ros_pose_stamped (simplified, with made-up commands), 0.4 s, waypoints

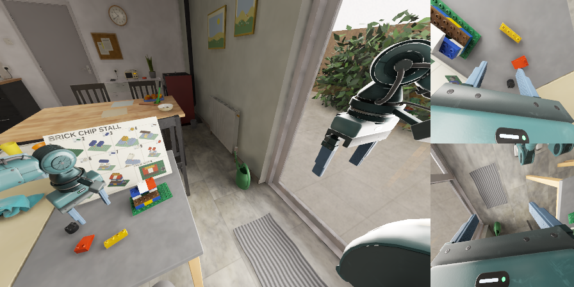R 274 -382 315, 0 0 -100, 0 100 0, 110. L 492 261 112, -1 -1 -100, -71 70 0, 64. Base. Camera 115 -27 540, 80 -25 -54, -30 -95 0
right_pose: {position: {x: 0.2743, y: -0.3820, z: 0.3152}, orientation: {x: 0.000, y: -1.000, z: 0.000, w: 0.000}}
right_gripper: {position: 0.1100}
left_pose: {position: {x: 0.4917, y: 0.2613, z: 0.1116}, orientation: {x: 0.384, y: -0.923, z: 0.001, w: 0.004}}
left_gripper: {position: 0.0636}
base: {forward: 0.0000, left: 0.0000, turn_left: 0.000}

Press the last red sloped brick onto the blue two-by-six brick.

right_pose: {position: {x: 0.2740, y: -0.3820, z: 0.3152}, orientation: {x: 0.000, y: -1.000, z: 0.000, w: 0.000}}
left_pose: {position: {x: 0.4634, y: 0.3045, z: 0.0815}, orientation: {x: 0.633, y: -0.774, z: 0.001, w: 0.005}}
base: {forward: -0.0001, left: 0.0001, turn_left: 0.000}
